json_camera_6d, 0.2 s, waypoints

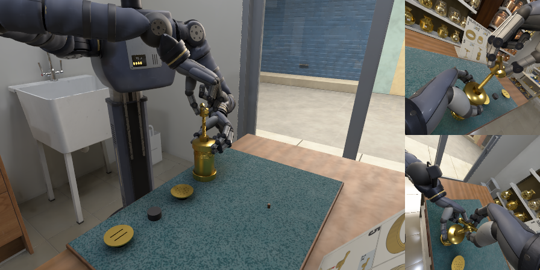R 2 -66 679, 2 92 39, 99 -8 12, 16, tips 15 32 124, 24 64 125, 6 61 124, -10 43 56, -22 42 51. L 7 25 724, -61 64 -46, -74 -25 63, 58, tips 15 -10 125, 24 -85 125, 6 -82 125, -10 -43 56, -22 -42 51. Camera 1214, -1 -92 -39
{"right": {"position": [0.002, -0.066, 0.679], "rotation": [-0.139, -0.380, 0.915, 0.990, -0.076, 0.118], "gripper": 0.016, "thumb": [0.015, 0.032, 0.124], "index": [0.024, 0.064, 0.125], "middle": [0.006, 0.061, 0.124], "ring": [-0.010, 0.043, 0.056], "little": [-0.022, 0.042, 0.051]}, "left": {"position": [0.007, 0.025, 0.724], "rotation": [-0.285, -0.723, -0.630, -0.738, -0.253, 0.625], "gripper": 0.058, "thumb": [0.015, -0.010, 0.125], "index": [0.024, -0.085, 0.125], "middle": [0.006, -0.082, 0.125], "ring": [-0.010, -0.043, 0.056], "little": [-0.022, -0.042, 0.051]}}

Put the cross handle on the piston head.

{"right": {"position": [0.003, -0.062, 0.680], "rotation": [-0.138, -0.380, 0.915, 0.990, -0.076, 0.118], "gripper": 0.001, "thumb": [0.017, 0.046, 0.119], "index": [0.022, 0.055, 0.122], "middle": [0.006, 0.057, 0.122], "ring": [-0.010, 0.043, 0.056], "little": [-0.021, 0.041, 0.052]}, "left": {"position": [0.006, 0.025, 0.724], "rotation": [-0.289, -0.723, -0.627, -0.738, -0.249, 0.627], "gripper": 0.043, "thumb": [0.016, -0.038, 0.120], "index": [0.021, -0.068, 0.124], "middle": [0.007, -0.071, 0.123], "ring": [-0.010, -0.044, 0.055], "little": [-0.021, -0.042, 0.051]}}
